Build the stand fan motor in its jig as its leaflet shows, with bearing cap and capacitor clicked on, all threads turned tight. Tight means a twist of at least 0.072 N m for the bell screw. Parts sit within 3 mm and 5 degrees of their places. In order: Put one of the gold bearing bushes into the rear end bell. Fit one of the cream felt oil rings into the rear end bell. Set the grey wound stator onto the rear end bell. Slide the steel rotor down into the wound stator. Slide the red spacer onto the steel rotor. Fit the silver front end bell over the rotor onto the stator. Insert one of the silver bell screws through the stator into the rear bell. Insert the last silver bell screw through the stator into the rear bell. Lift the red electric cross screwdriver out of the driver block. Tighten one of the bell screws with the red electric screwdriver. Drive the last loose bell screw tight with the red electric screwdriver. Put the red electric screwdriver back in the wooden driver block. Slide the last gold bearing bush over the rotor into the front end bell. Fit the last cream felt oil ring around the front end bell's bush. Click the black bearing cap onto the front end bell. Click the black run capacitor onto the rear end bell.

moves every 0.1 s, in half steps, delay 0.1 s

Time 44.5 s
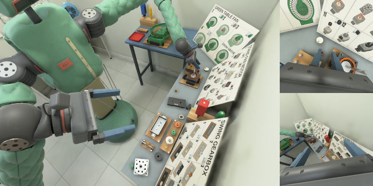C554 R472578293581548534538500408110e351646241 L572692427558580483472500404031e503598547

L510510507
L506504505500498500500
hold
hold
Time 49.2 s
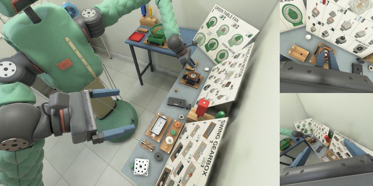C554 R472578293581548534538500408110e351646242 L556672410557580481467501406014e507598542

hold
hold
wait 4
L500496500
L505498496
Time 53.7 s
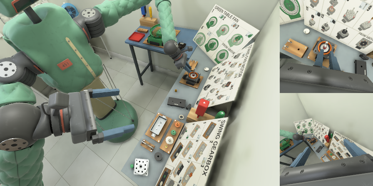C554 R472578293581548534538500408110e351646241 L549679410557580481467501406019e508599541

L437492417500502500540e561518418
L441506409500500500540e569524398
L443508408500500500540e566530390
L438508409500502500529e560532386
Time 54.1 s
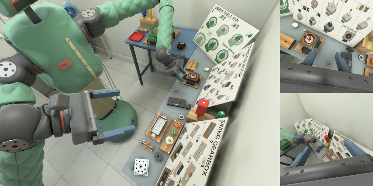C554 R473579293581548534538500408110e351646242 L536678392557580480466500406069e518602527

L437506407e557530379
L439506411e550530379
L441508409e544530374
L441508407e537532368
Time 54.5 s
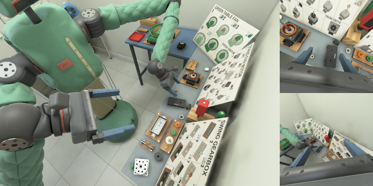C554 R472578293581548534538500408110e352646241 L522681371557580480466500406088e530609502

L443508408e530530372
L441508409499502498500e521532373
L440508408e514532371
L441508409e507532371
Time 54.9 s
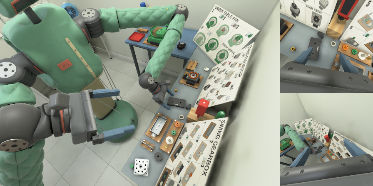C554 R472578293581548534538500408110e352646241 L512683353557580479465500406088e537615475

L441506409e501528373
L441508409e494530378
L441508409500502500500e488530382
L441508409e482524381
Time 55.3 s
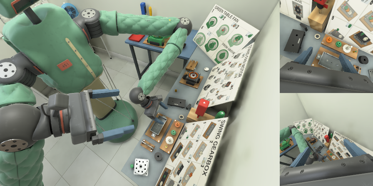C554 R472578293581548534538500408110e352646241 L499685333557579479465500406088e537621447

L443508408e476524383
L443508408499502498500e470526388
L441508409e466526393
L442508411e466496386
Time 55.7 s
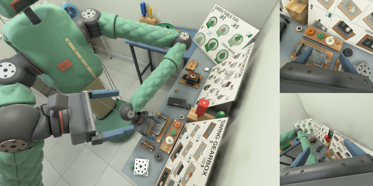C554 R472578293581548534538500408110e352646241 L486688312557579479464501407088e532627421

L443508413e464480387
L442506411e458488392
L442508411
L445508411497502500500
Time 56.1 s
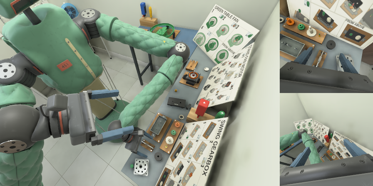C554 R472578292581547534538500408110e352646241 L472691289557579478464501407088e524625397

L450506422
L461504440
L471502457
L480500473
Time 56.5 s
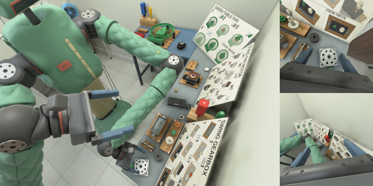C554 R472578293581547534538500408110e352646241 L462693273557579477463500407088e514628380

L489498485
L495498494e491498487
hold
L498496501
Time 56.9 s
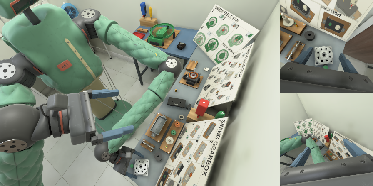C554 R472578293581548534538500408110e352646241 L460693269557579477463500407088e510628375

hold
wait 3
L499498506
L500498507
hold
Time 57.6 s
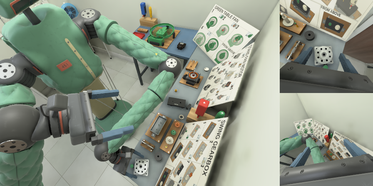C554 R472578293581547534538500408110e352646241 L460693269557579477463500407088e510628375

hold
hold
L502510503
L506524505500498500500
L506534505
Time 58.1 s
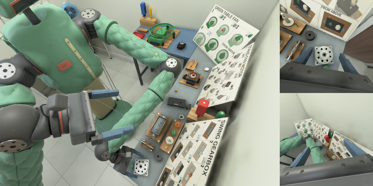C554 R472578293581547534538500408110e352646241 L460694270557579477463500407088e510629376

L504536505500498500500
L502530503
L500520503
L500512503
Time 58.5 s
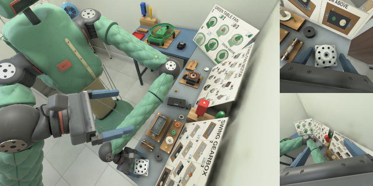C554 R472578293581548534538500408110e352646241 L462702270558579478465500407088e509633376

L500506503
hold
hold
L500496503500500500473
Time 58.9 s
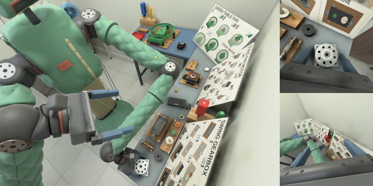C554 R472578293581547534538500408110e352646241 L461705270558579478464500407088e509634377

hold
L500498503
hold
hold
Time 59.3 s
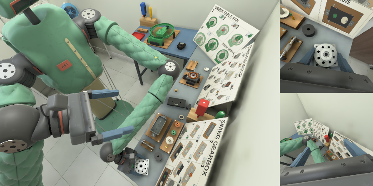C554 R472578293581547534538500408110e352646241 L461705270558579478464500407071e509634377

hold
L501498502
hold
L504496502
L507492502
L505474504
L505452506
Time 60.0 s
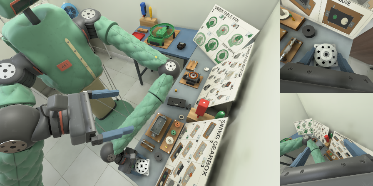C554 R472578293581547534538500408110e352646241 L463704270558579478464500407071e509634377

L514428522500502500500
L525418541500504500500e538456534
L541436562500506500500e550458558
L556458580500506500500e556468580
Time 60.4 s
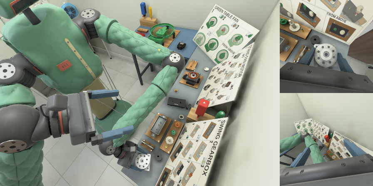C554 R472578293581547534538500408110e352646241 L467689276557579477462500407071e515626382

L562476588500506500500
L562484591500508500500
L562486591500510500500
L562484591500508500500e542478608
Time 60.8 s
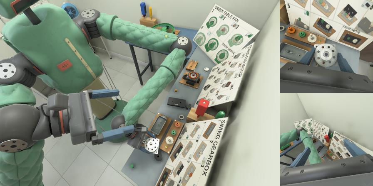C554 R472578293581548534538500408110e352646241 L480684295555579473457500410071e528620402

L563484593502508499500e538476613
L562486591502508499500e534476617
L559488588500508500500e526478617
L562486591500508500500e521474623
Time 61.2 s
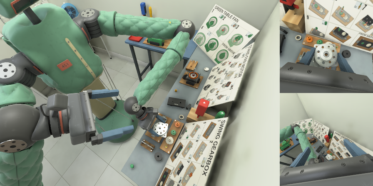C554 R472578293581547534538500408110e352646241 L494682315554579470451500413071e536615428

L561486589500508500500
L561484589500508500500
L562484591500508500500e499478630
L559484588500508500500e492474625
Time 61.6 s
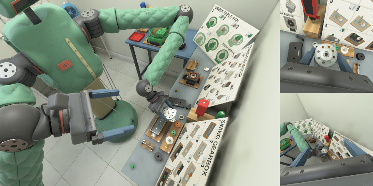C554 R472578293581548534538500408110e352646241 L506679332552579467446500416071e539610457

L559486588500508500500e485478628
L561486589502508499500e477482628
L559484588502508499500e472478620
L559486588500510500500e463478619
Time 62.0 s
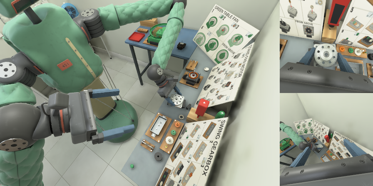C554 R472578293581548534538500408110e352646241 L520677352550579463440500420071e536604487

L559486588500510500500e456484616
L558486589500508500500e452486607
L561484589500508500500e447488603
L558484586500508500500e447486593
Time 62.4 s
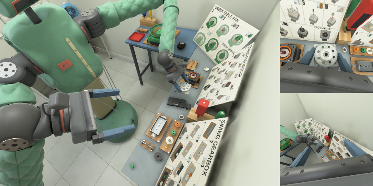C554 R472578293581548534538500408110e352646241 L535674374546579459434500425071e525599515

L561484589500508500500
L558484586500508500500
L557486585502508499500
L554486580500508497500
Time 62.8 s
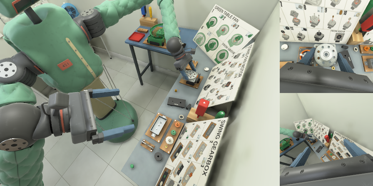C554 R472578293581548534538500408110e352646241 L549671394543579457429500429071e511597537

L544488567499506498500
L532492551500504500500
L520500530
L509508516500502500500
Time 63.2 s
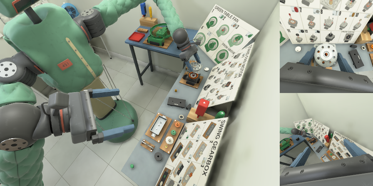C554 R472578293581548534538500408110e351646241 L558670406542579454426500432071e500596549

L501508504
L498504501
hold
hold
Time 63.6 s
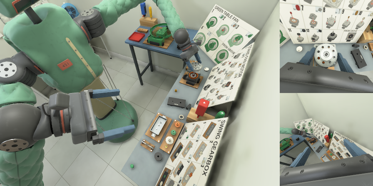C554 R472578293581548534538500408110e352646241 L559672409541579454426500433071e499597551

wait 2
L496496498
L495496496
L495496496
hold
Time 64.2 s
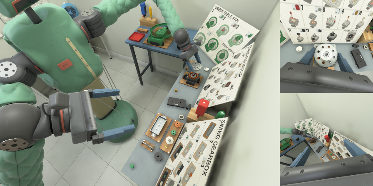C554 R472578293581548534538500408110e352646241 L559672408541579454426500433071e499597550

hold
L498502501
L498510501
L497514500
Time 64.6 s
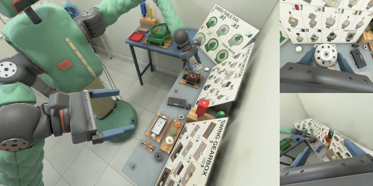C554 R472578293581548534538500408110e352646241 L559672408541579454426500433071e500597550

L496514501
L496518501
L498526501
L497536500
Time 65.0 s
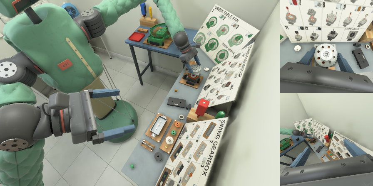C554 R472578293581548534538500408110e352646241 L559676408541579454426500433071e500597549

L496544501
L497544500
L497540500
L497528500
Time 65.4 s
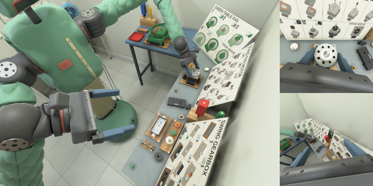C554 R472578293581548534538500408110e352646241 L559687408541579454426500433071e503598547

L496516501500500500512
hold
hold
hold
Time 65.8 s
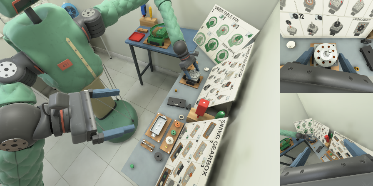C554 R472578293581548534538500408110e352646241 L559692408541579454426500433083e504599546

hold
hold
L492480506
L486464515
L480452537504496502500
